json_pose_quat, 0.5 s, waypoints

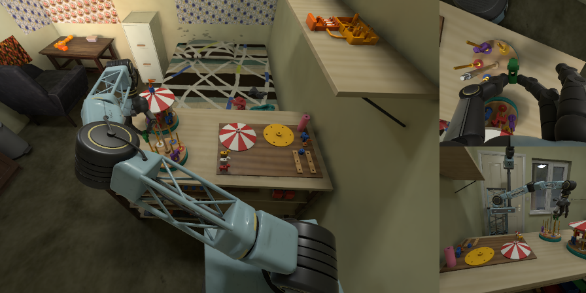R 652 509 222, -24 -5 -97, -19 98 0, 12, tips 0 -19 175, 30 94 177, 0 16 178, -30 94 176. Camera 15 198 889, 61 -5 -79, -8 -100 0
{"arm": {"position": [0.652, 0.509, 0.222], "rotation": [0.125, 0.094, -0.988, 0.012], "gripper": 0.012, "thumb": [0.000, -0.019, 0.175], "index": [0.030, 0.094, 0.177], "middle": [0.000, 0.016, 0.178], "ring": [-0.030, 0.094, 0.176]}}

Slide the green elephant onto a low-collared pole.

{"arm": {"position": [0.653, 0.509, 0.211], "rotation": [0.126, 0.089, -0.988, 0.000], "gripper": 0.000, "thumb": [0.000, -0.006, 0.170], "middle": [0.000, -0.006, 0.169]}}
